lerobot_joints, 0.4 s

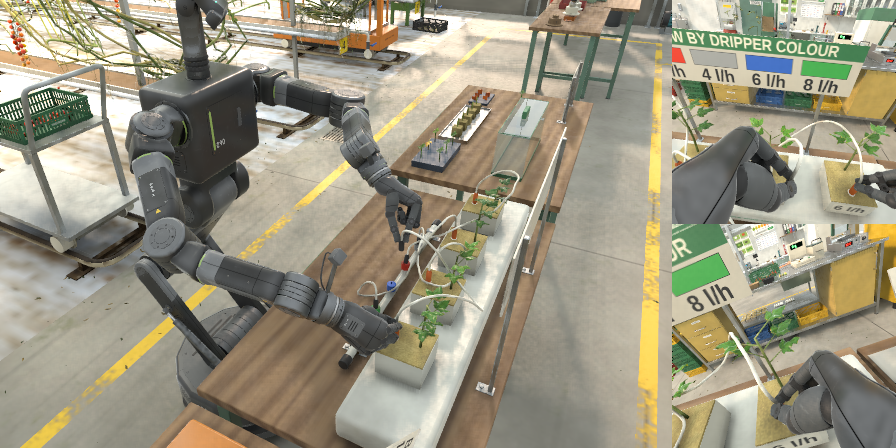R joints 60 40 -50 51 92 -36 32, 708 -314 176, 31 75 -58, 91 -42 -6, 0, tips 16 38 125, 17 49 125, 7 45 63, -10 43 56, -22 42 51. L joints 87 -2 -83 60 44 -58 108, 651 -148 275, 24 -59 -77, -93 -38 1, 0, tips 15 -36 125, 17 -53 126, 6 -44 68, -10 -41 61, -22 -40 55. Torso joints 336. Base. Camera 953 -1013 917, -40 73 -56, 88 47 -1
{"right_j1.pos": 60.5, "right_j2.pos": 40.0, "right_j3.pos": -49.9, "right_j4.pos": 50.9, "right_j5.pos": 92.4, "right_j6.pos": -35.6, "right_j7.pos": 31.8, "right_grip.pos": 0, "right_thumb_x.pos": 16.2, "right_thumb_y.pos": 37.6, "right_thumb_z.pos": 125.0, "right_index_x.pos": 17.2, "right_index_y.pos": 49.3, "right_index_z.pos": 125.0, "right_middle_x.pos": 6.6, "right_middle_y.pos": 44.7, "right_middle_z.pos": 63.2, "right_ring_x.pos": -9.9, "right_ring_y.pos": 42.7, "right_ring_z.pos": 55.9, "right_little_x.pos": -21.8, "right_little_y.pos": 41.9, "right_little_z.pos": 51.2, "left_j1.pos": 87.1, "left_j2.pos": -1.6, "left_j3.pos": -83.2, "left_j4.pos": 60.0, "left_j5.pos": 44.0, "left_j6.pos": -58.0, "left_j7.pos": 107.7, "left_grip.pos": 0, "left_thumb_x.pos": 14.7, "left_thumb_y.pos": -36.1, "left_thumb_z.pos": 125.0, "left_index_x.pos": 17.0, "left_index_y.pos": -53.3, "left_index_z.pos": 126.2, "left_middle_x.pos": 6.5, "left_middle_y.pos": -43.9, "left_middle_z.pos": 68.0, "left_ring_x.pos": -9.7, "left_ring_y.pos": -40.8, "left_ring_z.pos": 61.0, "left_little_x.pos": -21.7, "left_little_y.pos": -39.9, "left_little_z.pos": 55.1, "t1.pos": 335.6, "forward.pos": 0.0, "left.pos": 0.0, "turn_left.pos": 0.0}

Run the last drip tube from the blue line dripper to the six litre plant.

{"right_j1.pos": 60.6, "right_j2.pos": 39.9, "right_j3.pos": -50.5, "right_j4.pos": 50.9, "right_j5.pos": 91.3, "right_j6.pos": -35.9, "right_j7.pos": 32.7, "right_grip.pos": 0, "right_thumb_x.pos": 18.5, "right_thumb_y.pos": 68.8, "right_thumb_z.pos": 110.9, "right_index_x.pos": 22.3, "right_index_y.pos": 22.8, "right_index_z.pos": 110.7, "right_middle_x.pos": 6.6, "right_middle_y.pos": 44.7, "right_middle_z.pos": 63.7, "right_ring_x.pos": -10.1, "right_ring_y.pos": 43.0, "right_ring_z.pos": 56.4, "right_little_x.pos": -21.4, "right_little_y.pos": 41.9, "right_little_z.pos": 51.3, "left_j1.pos": 87.1, "left_j2.pos": -1.8, "left_j3.pos": -83.1, "left_j4.pos": 59.7, "left_j5.pos": 44.1, "left_j6.pos": -57.9, "left_j7.pos": 107.5, "left_grip.pos": 0, "left_thumb_x.pos": 15.4, "left_thumb_y.pos": -46.3, "left_thumb_z.pos": 122.0, "left_index_x.pos": 17.6, "left_index_y.pos": -43.7, "left_index_z.pos": 123.1, "left_middle_x.pos": 6.5, "left_middle_y.pos": -43.9, "left_middle_z.pos": 68.6, "left_ring_x.pos": -9.7, "left_ring_y.pos": -40.9, "left_ring_z.pos": 60.9, "left_little_x.pos": -21.4, "left_little_y.pos": -39.9, "left_little_z.pos": 54.9, "t1.pos": 335.2, "forward.pos": 0.0, "left.pos": 0.0, "turn_left.pos": 0.0}
